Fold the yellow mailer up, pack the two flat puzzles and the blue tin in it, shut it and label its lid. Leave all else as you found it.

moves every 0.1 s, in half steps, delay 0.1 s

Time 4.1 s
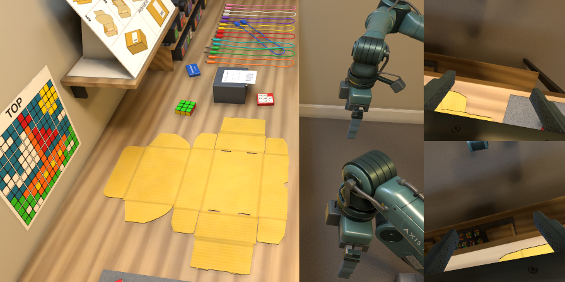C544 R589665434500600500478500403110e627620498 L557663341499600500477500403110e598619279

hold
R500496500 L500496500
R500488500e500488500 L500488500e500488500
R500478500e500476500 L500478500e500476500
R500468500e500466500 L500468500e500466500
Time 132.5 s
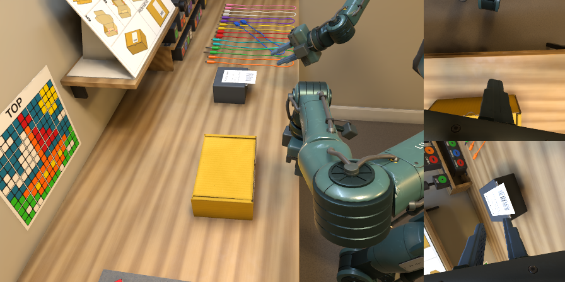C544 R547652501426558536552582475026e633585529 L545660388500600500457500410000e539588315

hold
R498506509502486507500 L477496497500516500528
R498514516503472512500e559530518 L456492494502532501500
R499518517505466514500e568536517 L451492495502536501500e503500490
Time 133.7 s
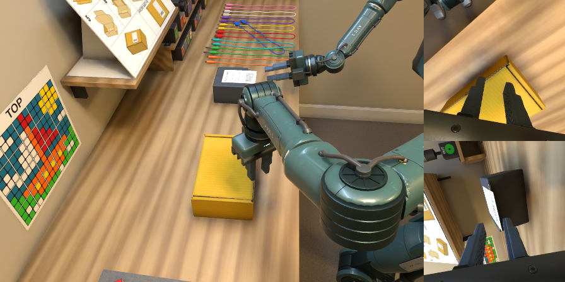C544 R541670507404524515524597496026e643609529 L519656385500600503411501455028e541586313

L449492494502536501500
L451492495502536501500
L451492495502536501500e494490511
L449492494502536501500
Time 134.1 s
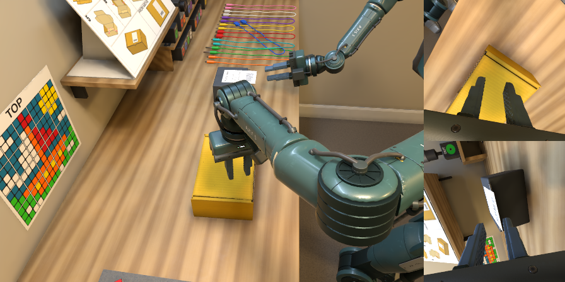C544 R541670507404524515524597496026e643609529 L508654383500600504402501481028e540586314

L449492494502538501500
L451492495502538501500
L454492495502534501500
L472494497502520501500
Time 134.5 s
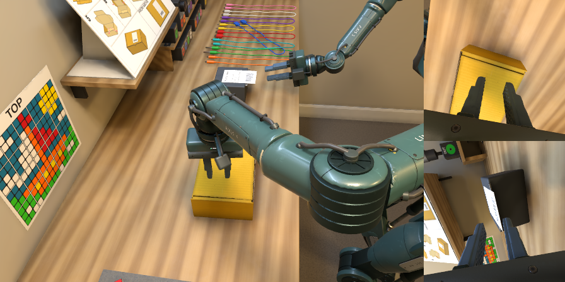C544 R541670507404524515524597496026e643609529 L496652382501600505400501509028e538585318

L491498498
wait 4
R498500499
hold
hold
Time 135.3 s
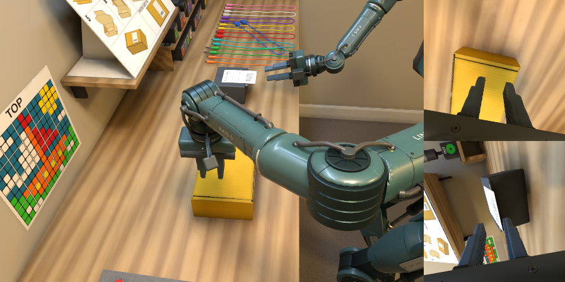C544 R541670507404524515524597496026e643609529 L494651381501600505401500514028e537585319

hold
R473510509500502500500
R448518518500504500500e455510486
R449514517
R463506509
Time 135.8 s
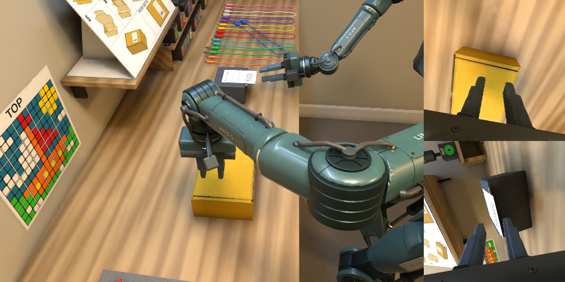C544 R535672509404524517524597496026e638611527 L494651381501600505401500514028e537585319

R482502504
hold
hold
R500500500500502500474
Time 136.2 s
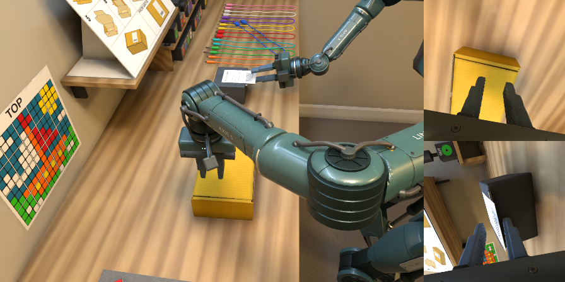C544 R530673510404524517524597496026e634611526 L494651381501600505401500514028e537585319

hold
hold
hold
hold
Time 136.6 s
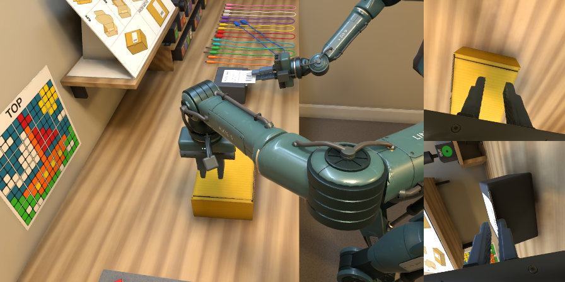C544 R530673510405524518524597495007e634612526 L494651381501600505401500514028e537585319

hold
R503498500
R514482495
R528460493
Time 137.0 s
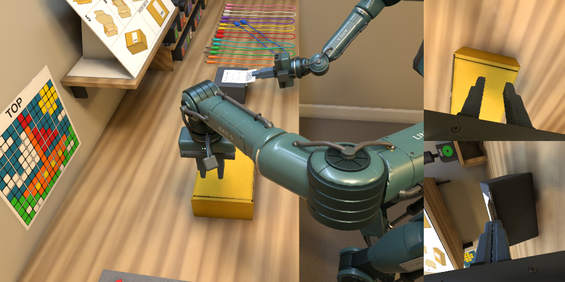C544 R530673510405524518523597496000e634611526 L494651381501600505401500514028e537585319

R542434494500500497500
R547420488e552448524
R536428467500498497500e532452517
R517444445499498494500
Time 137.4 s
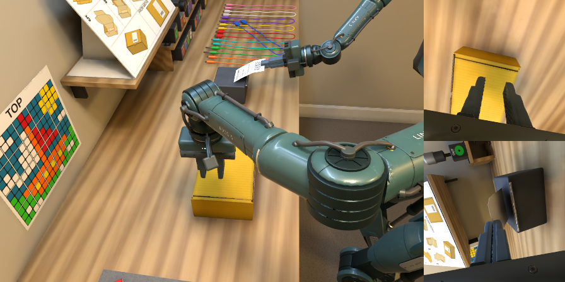C544 R537662508405525518525597495000e643603531 L494651382501600505401500514028e537585319

R493470424
R472492408
R464502402498498499500e415518473
R465504400e412522463
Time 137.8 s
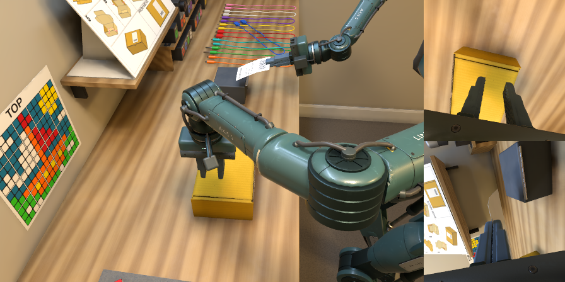C544 R539652495406528517528596495000e637601529 L494651381501600505401500514028e537585319

R467504402e414524457
R467504402e416528448
R467504402501498498500e421524445
R467504402e426524438
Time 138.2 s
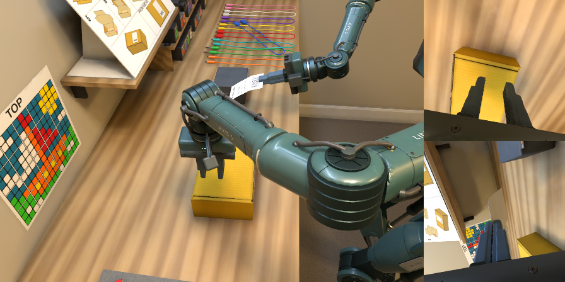C544 R531653473406529516528596495000e617606520 L494651381501600505401500514028e537585319

R466502403e431524432
R467504402498498499500e436522429
R467504402e443524423
R467502402e448522420
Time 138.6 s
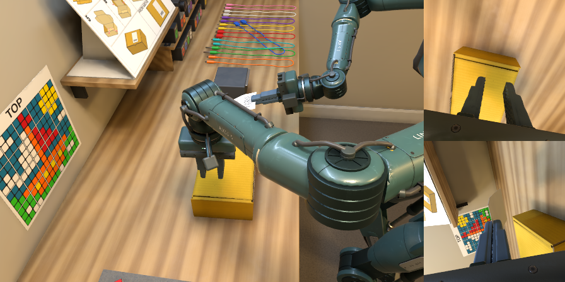C544 R523654448406530515529595495000e602612505 L494651381501600505401500514028e537585319

R470504401e453518416 L500500500
R467504402501498498500e460516414
R467504402500498497500e465514410
R469502409e473510414
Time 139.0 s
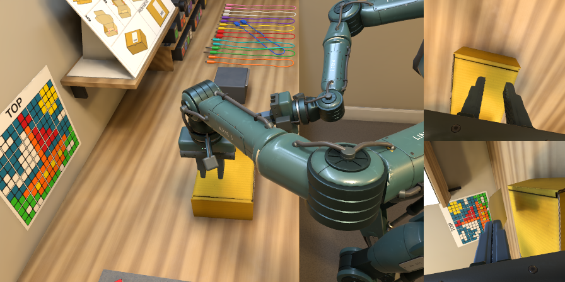C544 R516655429406530514530595496000e591616486 L494651381501600505401500514028e537585319

R483500444
hold
hold
hold
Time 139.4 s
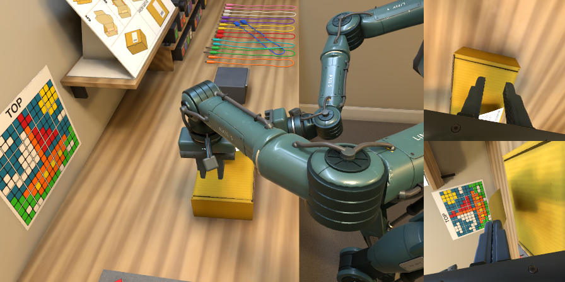C544 R511655413406531514531595495000e587618474 L494651381501600505401500514028e537585319

R500500500
hold
R499514502
R500538503500498497500
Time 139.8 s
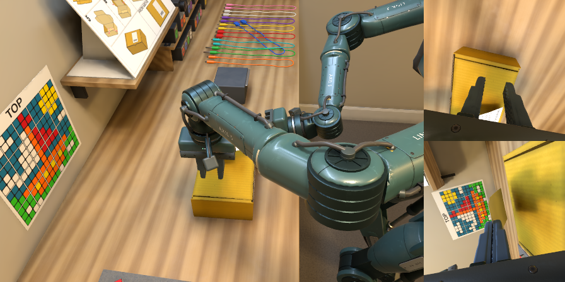C544 R511655413406531514531595496000e587618474 L494651381501600505401500514028e537585319

R503550502499498494500 L501506521499500502500
R509546502 L505514559497500500500
R513536500500500497500 L507520586496500499500
R514530498499500494500 L508522592494500501500
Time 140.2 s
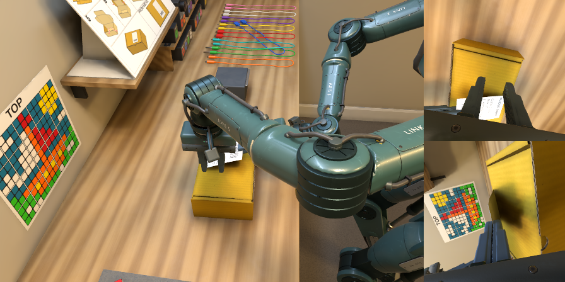C544 R512665413407533513533594496000e589622473 L495653390501600504401501514028e535586324

R511526499499500494500 L509524590496500502500e480504583
R508524499499500492500 L508526589497500500500
R504516501 L507540573497500500500
R500508500500500497500 L508564549499500502500
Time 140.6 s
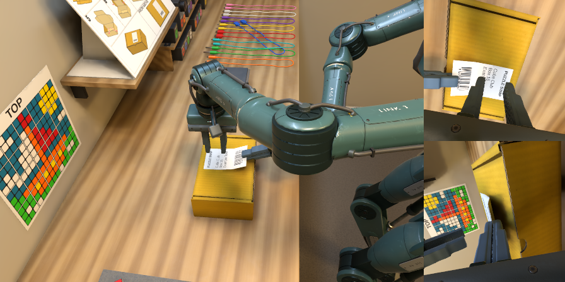C544 R515670413408538513537593495000e590625473 L496658408501600501401501514028e530588343

L506570525
L503558510
R500498500 L502542501
L501528498
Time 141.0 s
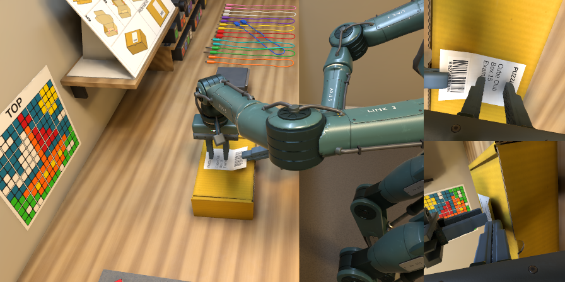C544 R515671413409539513539592495000e591625472 L497673415500600500401500514028e530595351

R500496500500500500514e496492502 L501518498
R500492500e495490504
R500490500
hold
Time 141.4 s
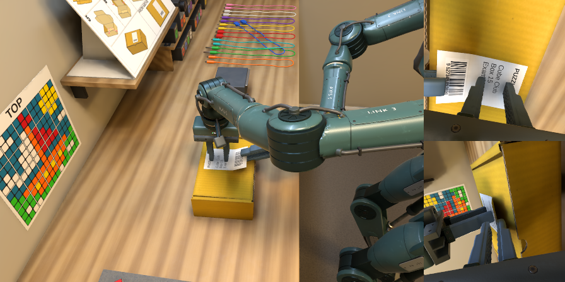C544 R514670413409539513539592495013e590624473 L497674415500600500401500514028e530596351

R508498499
R516500499
R525500497
R529496495
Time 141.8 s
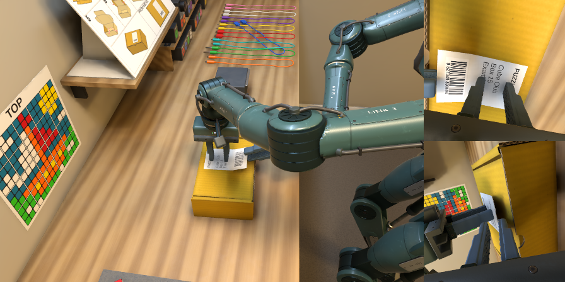C544 R517670413409539513538592495014e590624473 L497674415500600500401500514028e530597351

R531490516499500492500 L501510498e499496502
R531480554497500480500 L504494498
R518478585497500475540e516458591 L524486495
R500484596497500475540e520452586 L549486492
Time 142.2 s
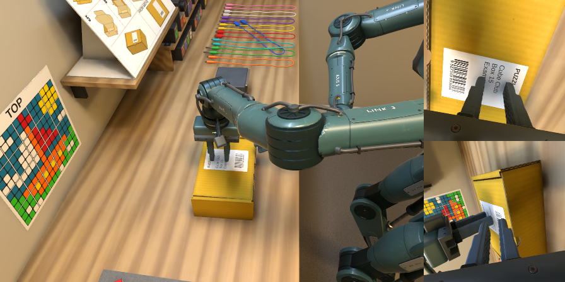C544 R524667418412545512545589494014e592622481 L498673415500600500401500514028e530595351

R486492597495500476540e523454575 L552500492
R479496600495500476540 L529514495
R479496600497500478540 L510520497
R480494598497500478540 L501518498
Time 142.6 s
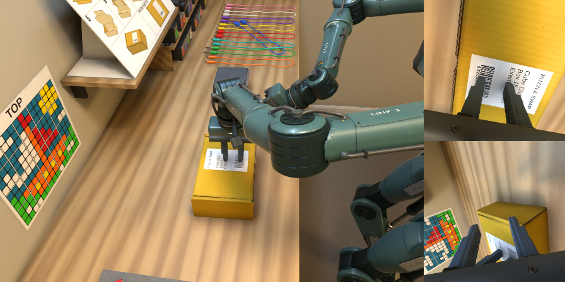C544 R521665442423563510563578492047e597612499 L507674413500600500401500514028e530594346

R480494598497500478536 L500514500
R477496599497500478500
R483498575498500483500 L498490496
R493500535e506478512 L499450489
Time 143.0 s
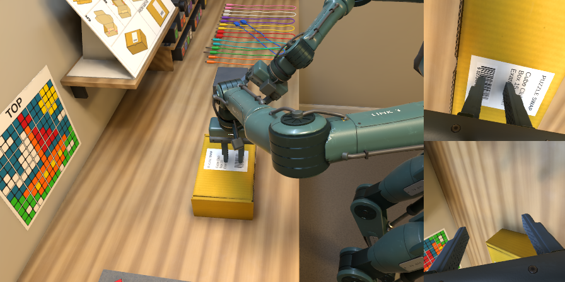C544 R518664461433574509573567490078e603603510 L507674413499600500401499514028e530595346

Re499490502 L493420470500500500540
L490422444500500500540
L486436426500500497540
L483444417498500499540
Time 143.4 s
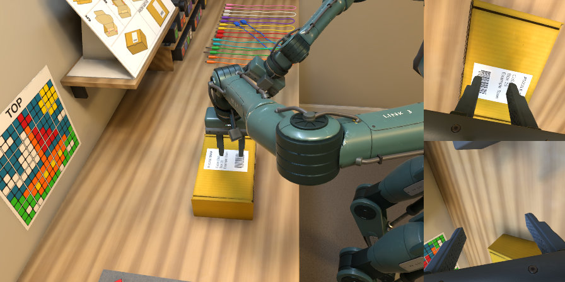C544 R517663466436576508576565490087e604601511 L506660406499600500401499514038e531588338

L484446415500500500540e524476425
L484446415500500500532e527474432
R500500500 L487460435
L495482471
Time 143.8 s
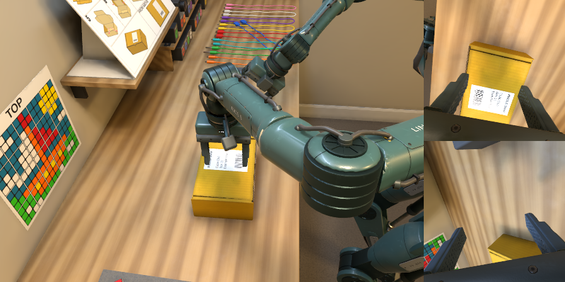C544 R517664466436576509576565490087e604601511 L502647386500600500401500514078e536582321

hold
hold
hold
hold
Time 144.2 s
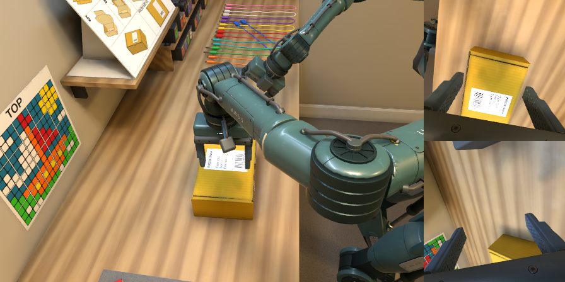C544 R517664466436576509576565490087e604601511 L502646384500600500401500514088e538582319

hold
hold
hold
hold
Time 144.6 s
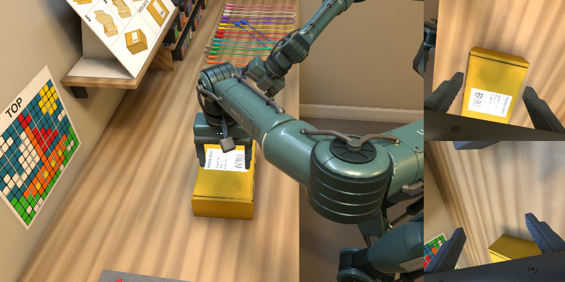C544 R517664466436576509575565490087e604601511 L502646384500600500401500514088e537582319

hold
hold
hold
hold
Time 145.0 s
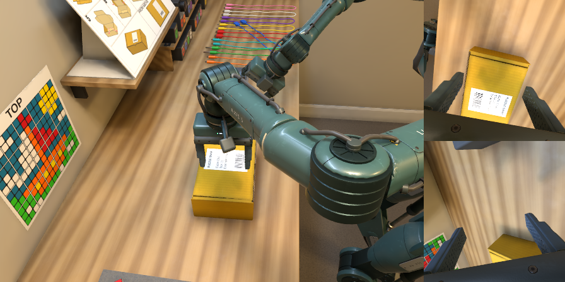C544 R517664466436576509575565490087e604601511 L502646384500600500401500514088e537582319

done
